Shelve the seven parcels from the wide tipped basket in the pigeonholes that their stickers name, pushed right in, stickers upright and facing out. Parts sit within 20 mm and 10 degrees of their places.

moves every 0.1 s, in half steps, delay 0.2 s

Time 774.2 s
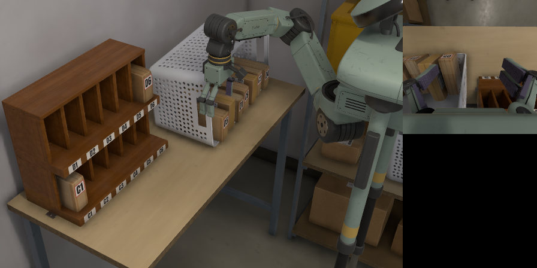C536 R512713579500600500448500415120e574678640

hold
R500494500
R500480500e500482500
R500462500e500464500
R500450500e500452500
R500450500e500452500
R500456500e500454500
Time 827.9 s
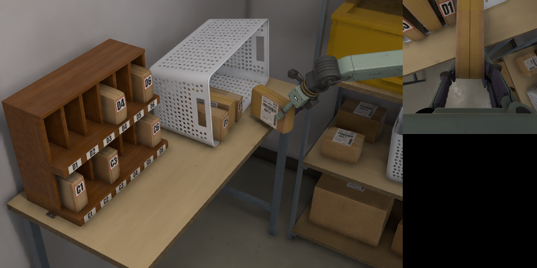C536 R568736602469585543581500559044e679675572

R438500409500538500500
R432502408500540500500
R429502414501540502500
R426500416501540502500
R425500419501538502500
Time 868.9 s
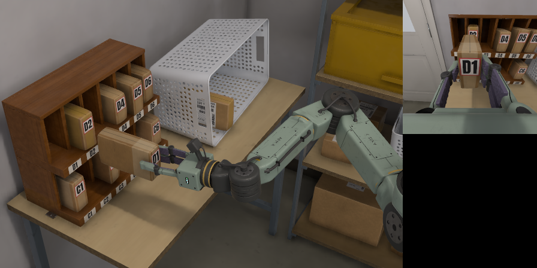C536 R469700496413513548549500587042e584688532

R475492479
hold
hold
hold
hold
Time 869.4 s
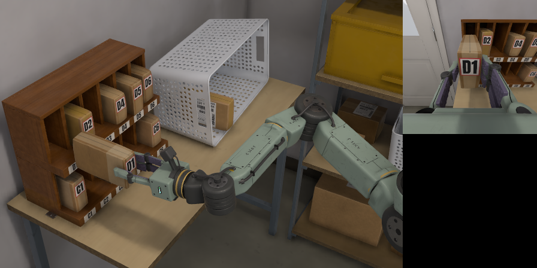C536 R457697487415513551552500586042e568686524

R477500516501502502500
R453500531
R438502538
R438502538
R440502537
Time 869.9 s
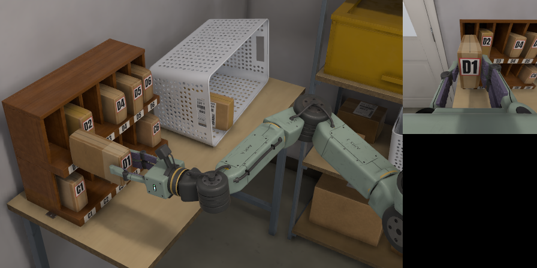C536 R453697490416512552553500585042e567687524

R443502537
R440502537e476502484
R437502539
R429504543
R425506547500500500500
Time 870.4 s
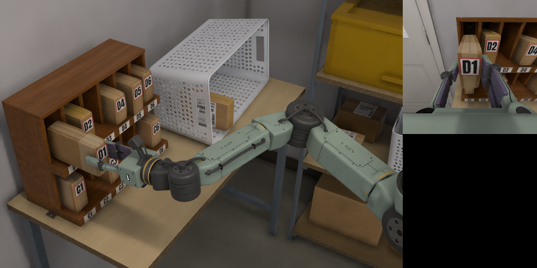C536 R437698500416512552553500585042e562689521

R428504544
R438502538
R456502526
R472502516
R487502506
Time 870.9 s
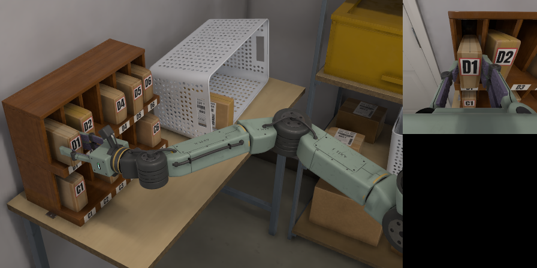C536 R418699512416513552553500585042e553693513

hold
R500500503
hold
R498502501500500500510
R498502501500500500505
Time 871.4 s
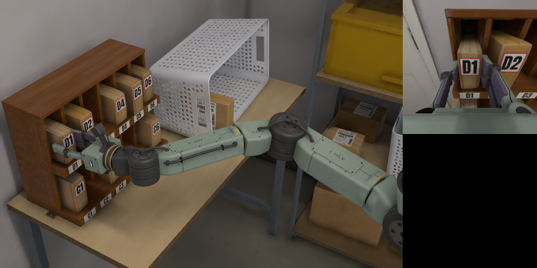C536 R416699513416513552553500585042e552693513

hold
R500500500
R505498496
R524498485
R548500473
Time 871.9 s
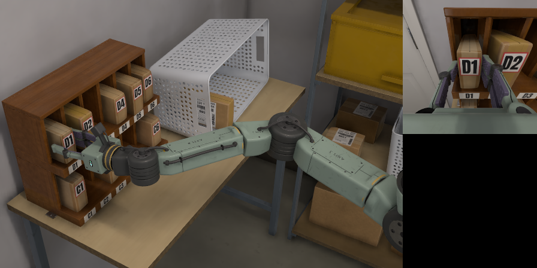C536 R415700513416513552553500585048e552693513

R573502463e541486534
R592502463
R604508481500498500500
R606512509499498498500
R603518537499496498500
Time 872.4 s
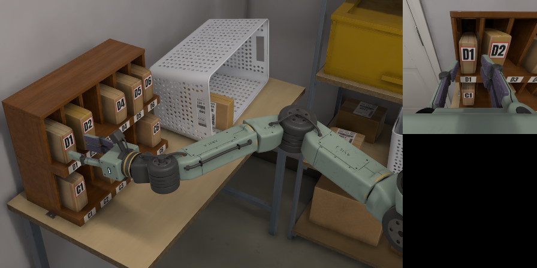C536 R432700506415512552552500585048e563691522

R594520554499494498500
R590524568500494497500
R588524572500494497500
R587522571500494497500
R586522569499494498500
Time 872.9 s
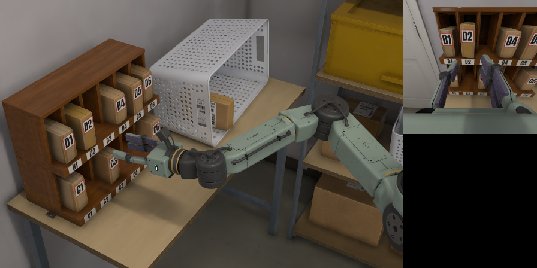C536 R455704515413513548549500587048e585692533

R587522571499494498500
R587524571499494498500
R588524572499494498500
R586522569499494498500
R587522571500494497500
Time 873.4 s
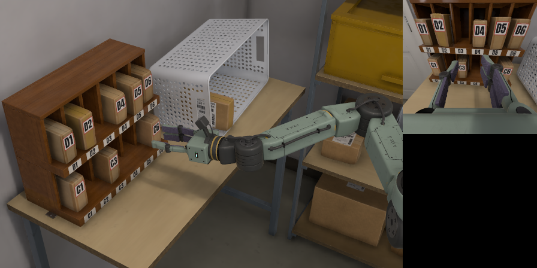C536 R477710533411515544544500590048e616695539

R589522569500494497500
R586522569499494498500
R587522571499494498500
R586522572499494498500
R586522572500492497500
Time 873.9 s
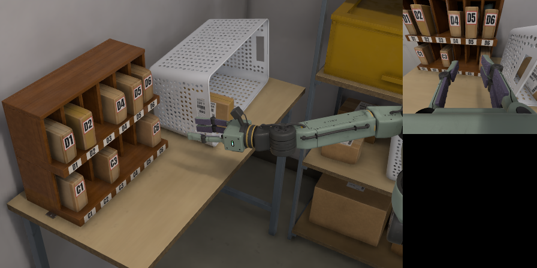C536 R500716551409516539539500592048e645697534

R581522576500492497500
R575526581499492498500
R567528587499494498500
R561530592497492497500
R553528596500492497500
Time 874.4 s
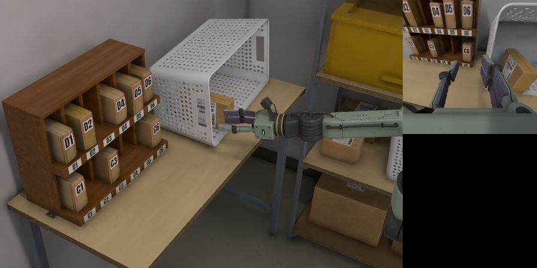C536 R521721570407518533533499594048e663696526

R546530600500492497500
R536532603499492498500
R529532601497492497500e456504526
R521526582499494498500
R513516559500496497500
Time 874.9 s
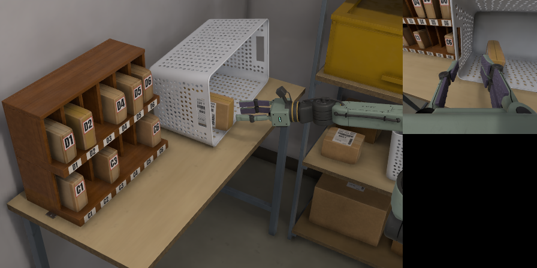C536 R534729595405520526526500597048e663698526

R506508532
hold
hold
hold
hold
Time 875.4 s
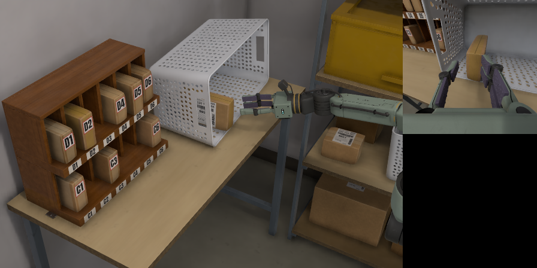C536 R537733608405521522522500598048e655699530

R494504502496502493515
R487510506494506484500
R476514509491508474500
R475518510489510468500
R473514512486510465500
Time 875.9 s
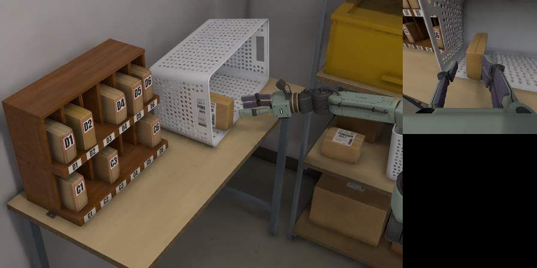C536 R535734609407529524525501597059e651691531

R475514513486512465500
R473510515488512463500
R476508515488512463500e394422491
R476504515488512463500e393438490
R476506515488512463500e395458489
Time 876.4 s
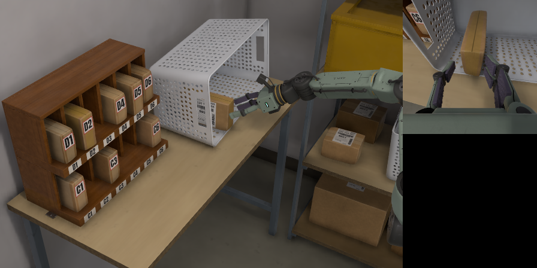C536 R529738611421555526533503594063e633672532

R475508513488512463500e396480490
R476506512488512463500e403496492
R482504510491510471500e425508497
R488502507493508479500
R495504504
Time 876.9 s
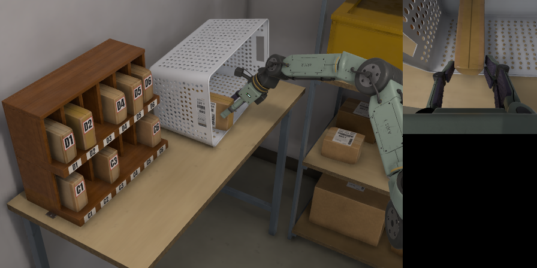C536 R523739615444579525543502590063e607663530

R497504500499502496500
hold
hold
R500500500500498500460
R500500500500498500460
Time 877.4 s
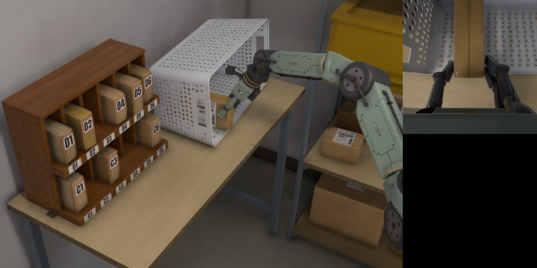C536 R521740616453585525547500589063e600664529

R500500500500500500460
R500500500500500500460
R500500500500500500460
R500500500500500500490
R500500500500500500490
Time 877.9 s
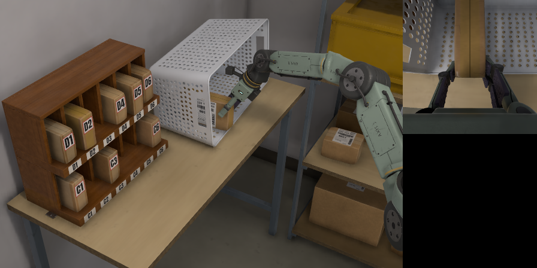C536 R521740616453585524546500589049e600665529

R500500500500500500490
hold
Re511508507
Re526520515
Re532526517
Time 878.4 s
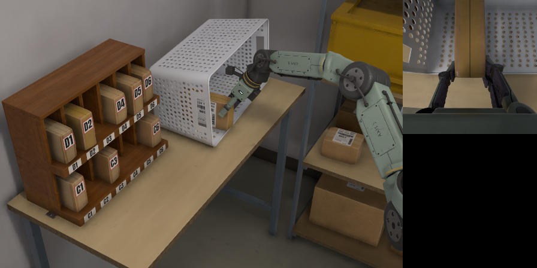C536 R521740616453585524546500589048e600665529

Re532530517
Re531534519
Re530536517
Re527538517
Re526542515
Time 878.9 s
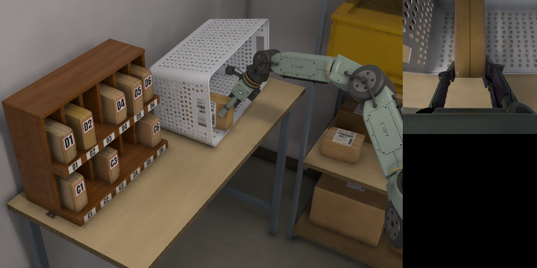C536 R521740616453585525546500589048e607671533

Re521544516
Re520548515
Re517552514
R507498496e525546511
R524488488e541522505
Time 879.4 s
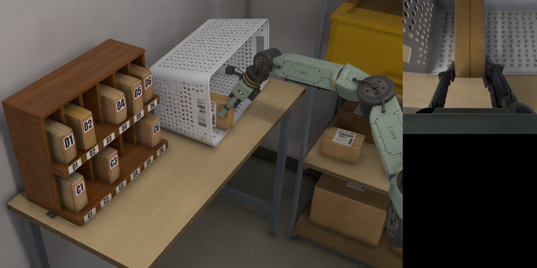C536 R521740616453585524546500589048e613681537

R545482476e564494496
R567478465e589480489
R585484455
R596488449
R600490446498500501500
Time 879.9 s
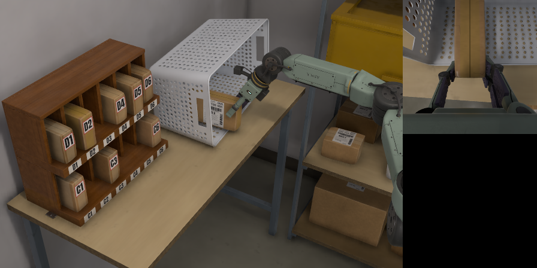C536 R532737611454585525546499589048e632684536

R602490441498502501500
R586490434498508501500
R557492422498520501500e576462450
R521498415497530500500e547470463
R485500422498536501500e514484486
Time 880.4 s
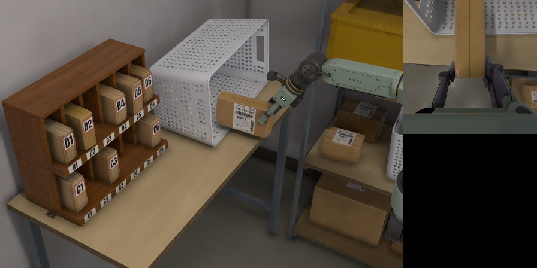C536 R554734598454585527549499587048e654678527

R462502433498538501500e488496505
R451500434498538501500e471508519
R450500433500540500500e461510525
R452500436501540502500e453510528
R452500436500538503500e442510530
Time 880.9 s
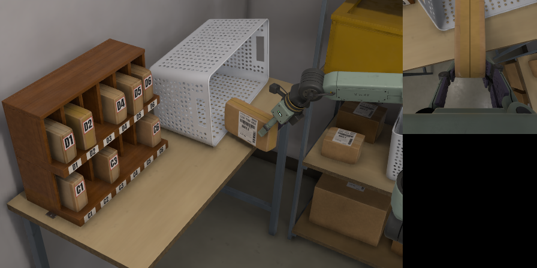C536 R551734579465585539574500568048e657674524

R452500436500538503500e434496526
R452500436501540502500e420492525
R454498435501538502500e415506526
R452500433500538500500e407510525
R448500431500538500500e395498517
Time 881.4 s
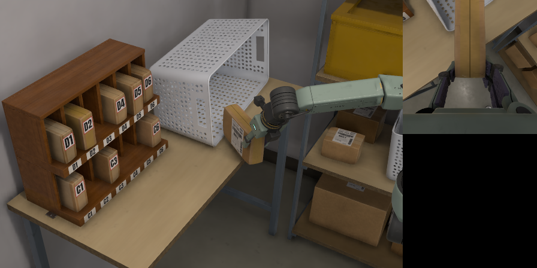C536 R539735562481585549593500537048e641674531

R443500428501538502500e386486506
R435500421501540502500
R431500420501538502500
R423500413501536502500
R421500414503532500500e370490468
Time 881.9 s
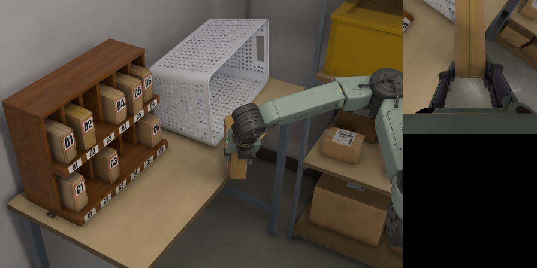C536 R523735542501585552600500499048e606673534

R420500416501528502500e372492458
R418500417501526502500
R419500421501522502500
R417500421501520502500
R417500421501518502500
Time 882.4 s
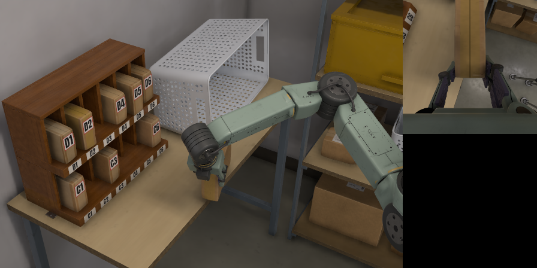C536 R505735523514585551596500473048e579673526

R415500420503518500500e398504418
R416500424503516500500e406500409
R415498422503516503500e408512405
R416500424501516502500e416514395
R424502430501516502500e424514392
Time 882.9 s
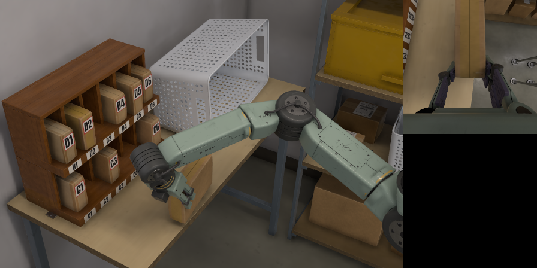C536 R483736502524585548590499457048e552676507

R440506446501512502500e443520409
R458514462503506503500
R478522482501502502500
R493522495
R498512501502500499500
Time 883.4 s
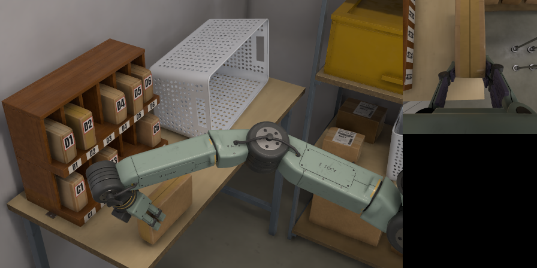C536 R465738486528585544584500446048e534682483

hold
hold
R501500502502502499500
hold
hold
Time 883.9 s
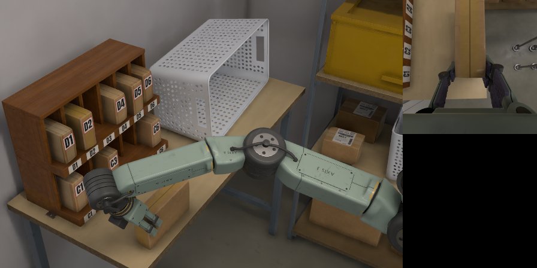C536 R465741485529585544584500445048e534683482

R500500500500500500525
hold
hold
hold
hold
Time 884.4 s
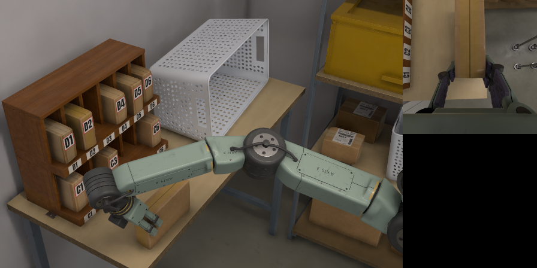C536 R465741486529585544583500445052e534683482

hold
R497492497502496499500
R488468492505490496500
R479444484511480494500
R473428480515472493500
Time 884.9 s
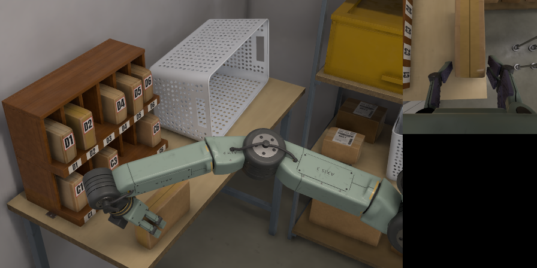C536 R465740485529585545584500445074e534683482

R477432485515464496500
R491454502510462497500
R506478516507460499500
R511490522504460502500
R513494523501460502500
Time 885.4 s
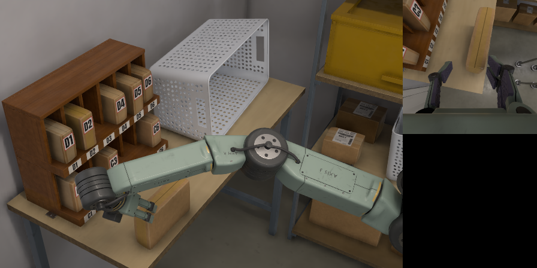C536 R460725482519578559595501468074e534676475

R515494521501460502500
R513496523503460500500
R512496521503460500500e546480558
R514496520502462499500e545500567
R515496521500460500500e547518575
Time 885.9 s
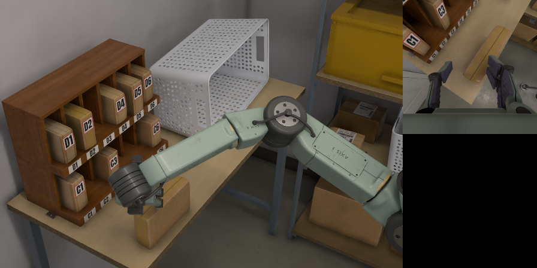C536 R463724488495576564600502504074e545666491

R513494523501460502500e547530575
R513494523503460503500e550526570
R513494523503460500500e550532567
R513496523503460500500e554528562
R512496521501462502500e557516554
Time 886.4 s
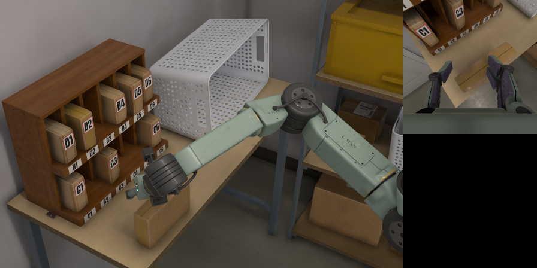C536 R466722494472575560592503539074e557669509

R515494521503460503500e565504547
R515494521504460502500e568504545
R514496520503460500500
R514496520503460500500
R515494521501460502500
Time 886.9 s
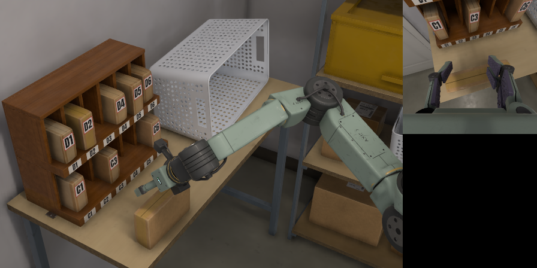C536 R470721499452573548572502569074e573673523

R515494521501460502500
R515496521501460504500
R516498523502460506500
R518500524501460507500
R518500524499462511500
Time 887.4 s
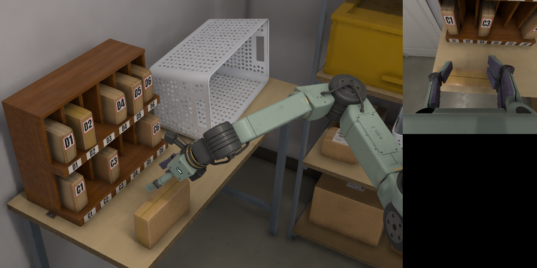C536 R474719504436571530544501590074e590677532

R519502526497462515500
R521504529496464517500
R520504530495464519500
R520504530497466521500
R521506532495466522500
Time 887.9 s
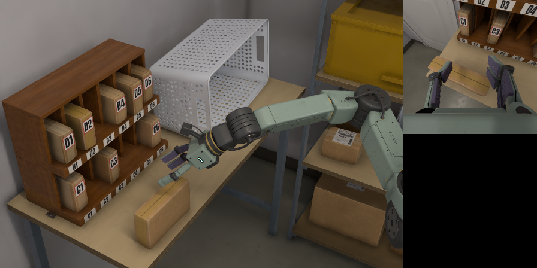C536 R479720511423564505511505599074e610690538

R520506530494468524500
R520506530494468524500
R521508532495468525500
R523508531495466525500
R521508529495466525500
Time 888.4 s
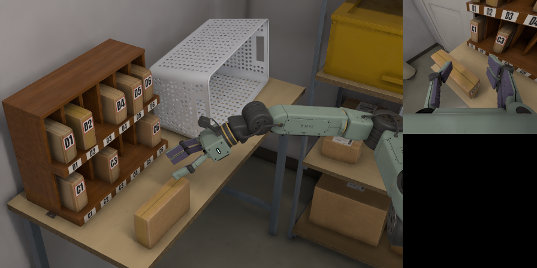C536 R484721519414545476477509597074e626716538

R521506529494466524500
R520506527495468522500
R520508527495468522500
R520514527495466522500
R516524523495464519500
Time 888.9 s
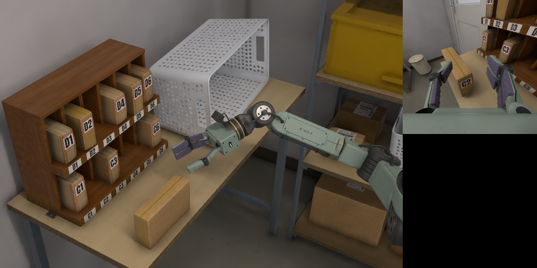C536 R490722527417525449449505586074e621739532

R513536515497462513500
R508550509498460507500
R505554503500464503500
R503548500500470500500
R502534499500478500500
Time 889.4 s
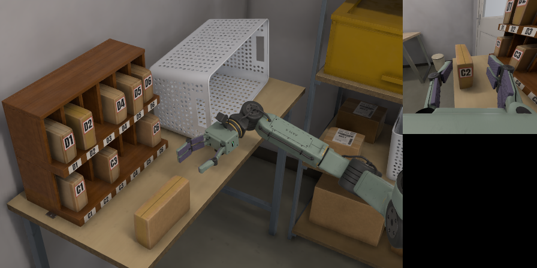C536 R494729532433512427426500567074e610743531

hold
R499504498502498499500
R500500500
hold
hold
